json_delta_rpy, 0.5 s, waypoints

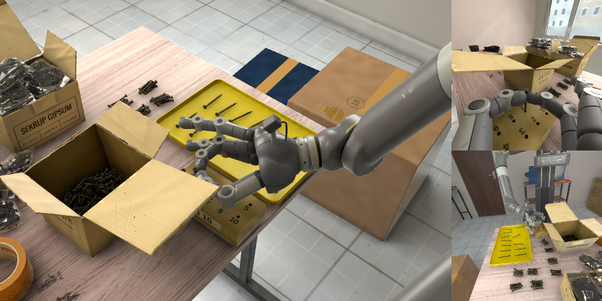R 580 -37 838, 52 83 -19, 85 -53 1, 0, tips 0 -12 157, 30 95 177, 0 8 160, -30 95 177. Camera 107 292 1487, 54 -44 -72, -61 -79 4

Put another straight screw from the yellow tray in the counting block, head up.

{"arm": {"position": {"x": -2.0, "y": -3.5, "z": -24.9}, "rotation": {"roll": -6.0, "pitch": 3.6, "yaw": -0.2}, "thumb": {"thumb_x": 0.0, "thumb_y": 3.1, "thumb_z": -2.3}, "index": {"index_x": 0.0, "index_y": -0.1, "index_z": 0.1}, "middle": {"middle_x": 0.0, "middle_y": -3.4, "middle_z": -1.5}, "ring": {"ring_x": 0.0, "ring_y": -0.1, "ring_z": 0.1}}}
